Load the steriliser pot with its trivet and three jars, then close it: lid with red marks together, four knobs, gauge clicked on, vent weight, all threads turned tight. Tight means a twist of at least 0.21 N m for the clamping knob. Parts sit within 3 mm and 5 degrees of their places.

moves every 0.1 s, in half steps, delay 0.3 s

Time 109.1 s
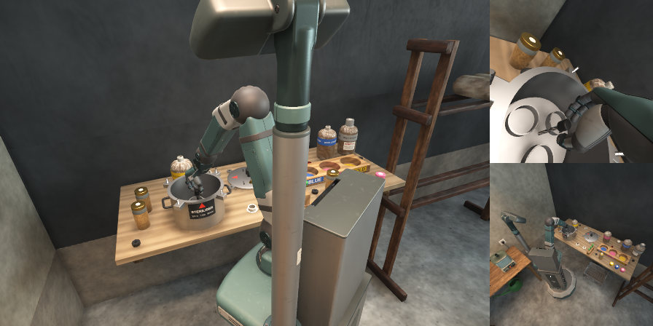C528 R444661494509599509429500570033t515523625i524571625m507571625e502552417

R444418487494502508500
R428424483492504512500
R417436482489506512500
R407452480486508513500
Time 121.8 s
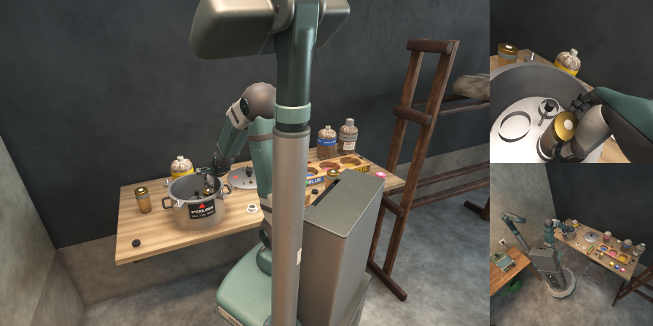C528 R458661491480598495476500597066t515506625i524587626m506587625e509549412

R500434500
R500436500
R500444500
R500458500
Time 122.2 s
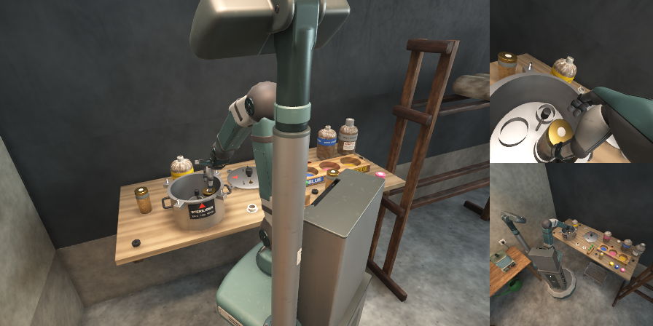C528 R458652491480598495476500597066t515506625i524587626m506587625e513547406

R500476500
R499490502
hold
R500500500
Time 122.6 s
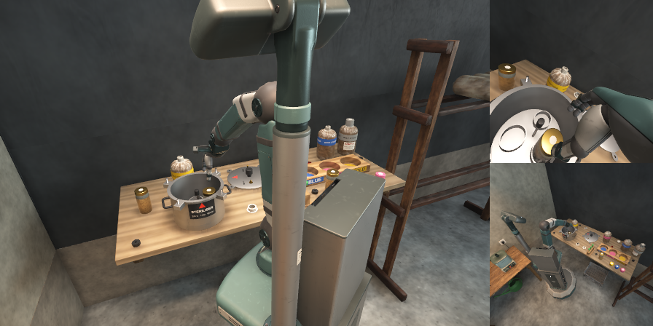C528 R458640491480598495476500597066t515506625i524587626m506587625e516546399

hold
hold
B500500495
B500500485
B500500474
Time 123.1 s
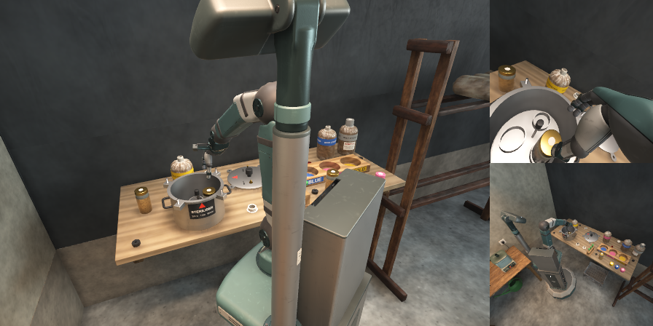C528 R458638491480598495476500597066t515506625i524587626m506587625e516546399

B500500464
R502500501 B500500455
B500500446
B500500438
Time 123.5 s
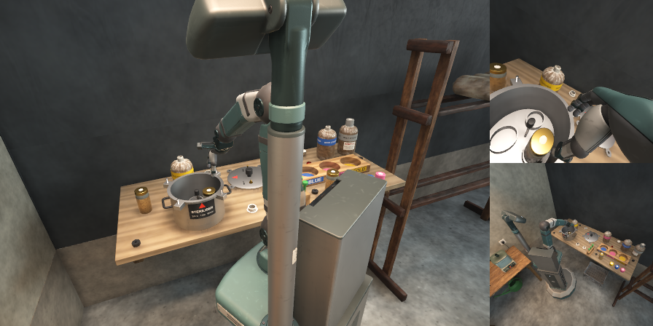C528 R464638495480598496482500598066t515506625i524587626m506587625e517546399

B500500432
B500500427
R502500502 B500500424
B500500422
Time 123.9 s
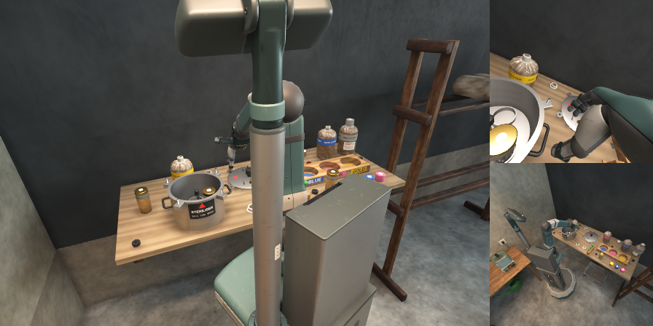C528 R484638505479598500499500600066t515506625i524587626m506587625e520546401

B501500420
B501500421
B500500423
B500500426
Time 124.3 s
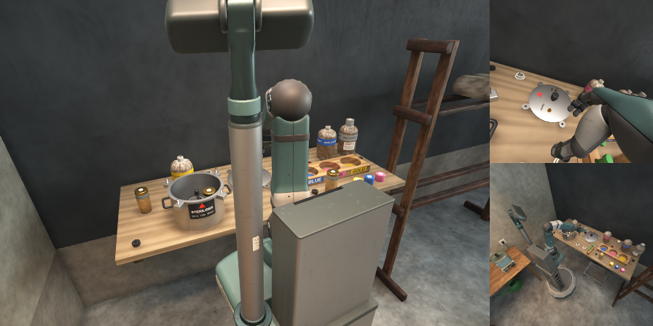C528 R514638513480598505522500598066t515506625i524587626m506587625e525546404

B500500431
R500500500 B500500437
B500500444
B500500452
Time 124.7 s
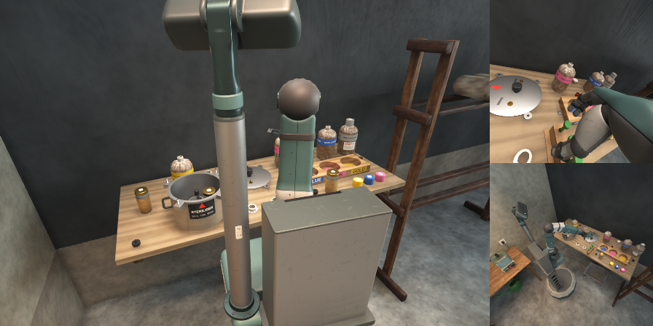C528 R545638514482598509544500590066t515506625i524587626m506587625e530546405

R500500500 B500500462
B501500472
B501500482
R498500501 B501500492
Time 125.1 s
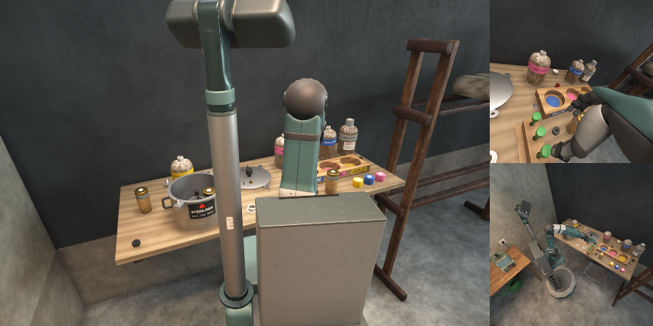C528 R566638510483598512558500582066t515506625i524587626m506587625e534546405

B508500499
B520500501
B528500500
B524500498
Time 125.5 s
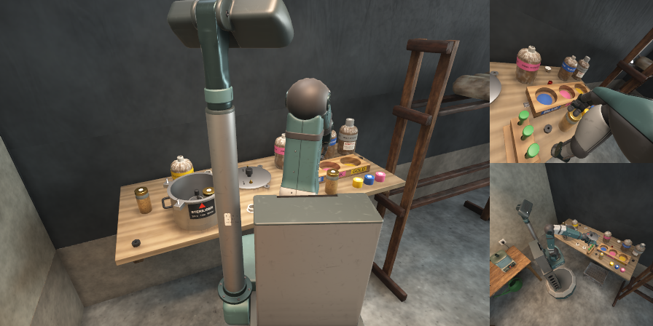C528 R571638509484598513561500579066t515506625i524587626m506587625e535546405

B511500498
hold
hold
hold
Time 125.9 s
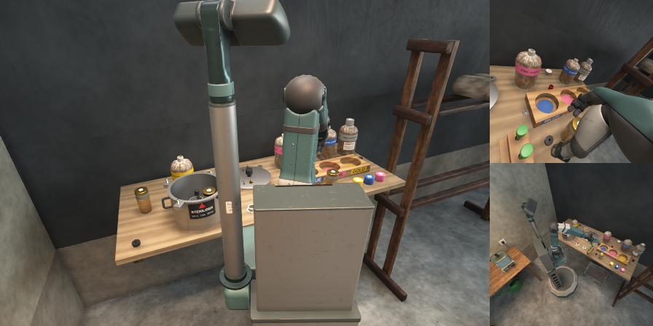C528 R571639519484598512561500579066t515506625i524587626m506587625e536546414

hold
hold
hold
E510502
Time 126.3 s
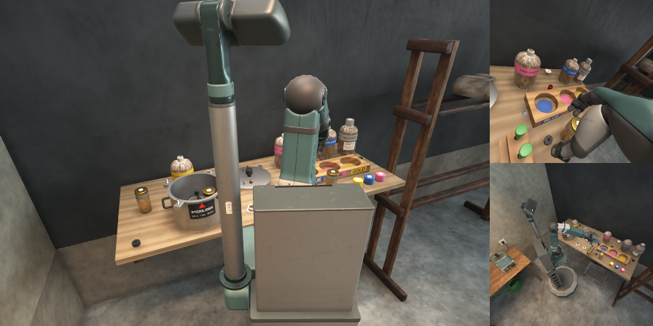C528 R572639518484598513561500579066t515506625i524587626m506587625e536546414

E535507
E568515
E598521
E615525
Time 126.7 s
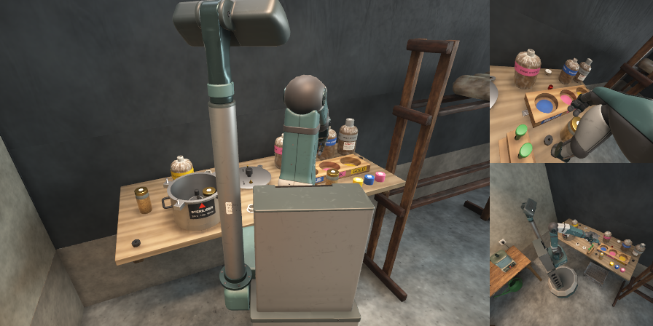C528 R572638518484598513561500579066t515506625i524587626m506587625e536546415

E614524
E595520
R502500500 E561513
hold
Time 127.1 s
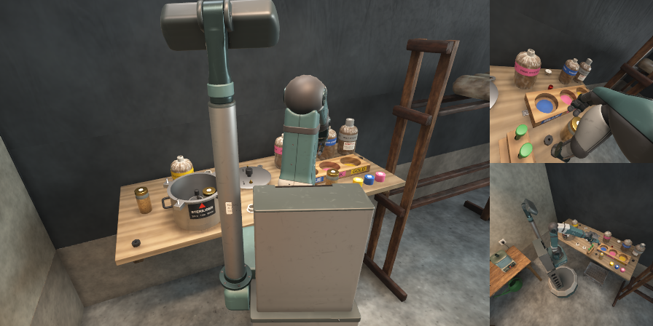C528 R571638518484598513561500579066t515506625i524587626m506587625e536546415

hold
hold
hold
hold
